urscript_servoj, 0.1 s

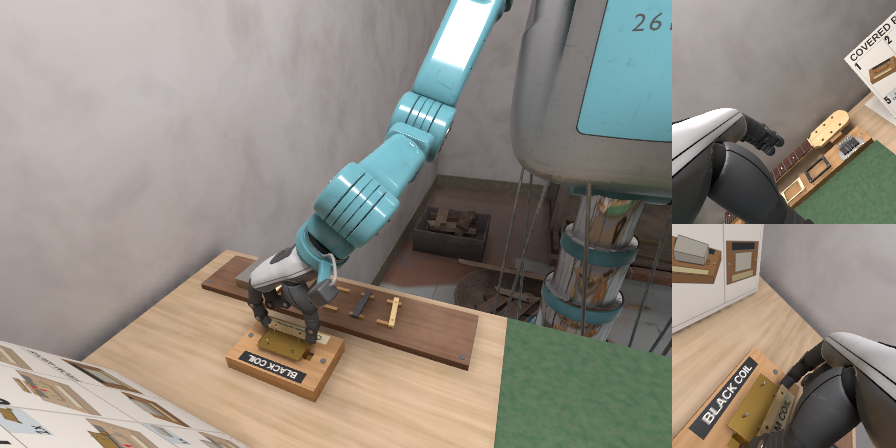R joints 28 16 -10 70 -18 -95 90, 484 -417 54, 0 -1 -100, 2 -100 1, 39, tips 15 8 125, 15 80 125, 6 45 63. L joints 101 16 -79 101 63 -97 80, 480 14 419, 0 0 -100, -100 0 0, 96, tips 15 12 123, 21 -106 124, 4 -106 125. Torso joints 446. Base. Camera 773 -169 414, -77 -42 -48, -45 89 -7
servoj([0.4900, 0.2853, -0.1794, 1.2275, -0.3223, -1.6508, 1.5716]) # right
rq_move(151) # right
set_thumb([0.015, 0.008, 0.125]) # right
set_index([0.015, 0.080, 0.125]) # right
set_middle([0.006, 0.045, 0.063]) # right
servoj([1.7583, 0.2860, -1.3839, 1.7572, 1.1039, -1.6859, 1.3989]) # left
rq_move(0) # left
set_thumb([0.015, 0.012, 0.123]) # left
set_index([0.021, -0.106, 0.124]) # left
set_middle([0.004, -0.106, 0.125]) # left
set_torso([0.446])
set_base([0.000, 0.000, 0.0000])

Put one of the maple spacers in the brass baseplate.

servoj([0.4906, 0.2879, -0.1743, 1.2225, -0.3156, -1.6435, 1.5678]) # right
rq_move(192) # right
set_thumb([0.015, 0.020, 0.124]) # right
set_index([0.015, 0.070, 0.124]) # right
set_base([0.000, 0.000, -0.0001])
